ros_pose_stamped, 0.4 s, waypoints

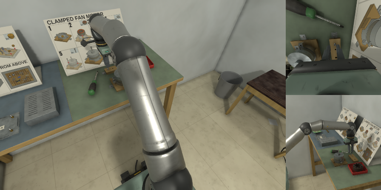R 695 -36 63, -1 0 -100, 100 1 -1, 19. Base. Camera 2 112 540, 59 -33 -74, -48 -88 0
pose: {position: {x: 0.6954, y: -0.0362, z: 0.0628}, orientation: {x: -0.704, y: -0.711, z: 0.003, w: 0.003}}
gripper: {position: 0.0187}
base: {forward: 0.0000, left: 0.0000, turn_left: 0.000}

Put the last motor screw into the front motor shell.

pose: {position: {x: 0.7011, y: -0.0324, z: 0.0564}, orientation: {x: -0.704, y: -0.711, z: 0.000, w: 0.001}}
base: {forward: -0.0001, left: 0.0001, turn_left: 0.000}
